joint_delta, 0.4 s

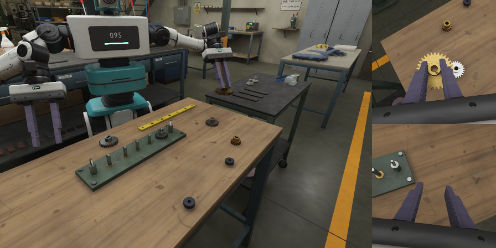R joints 41 59 -35 128 -131 95 56, 487 -303 112, 52 -8 -85, -14 -99 0, 44. L joints -6 75 22 131 -109 81 30, 444 379 168, 57 -5 -82, -8 -100 0, 23. Torso joints 378. Base. Camera 1112 -204 443, -76 44 -48, 49 87 2

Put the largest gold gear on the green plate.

R500500500501500501501500 L588428424563559527359477 B500500500
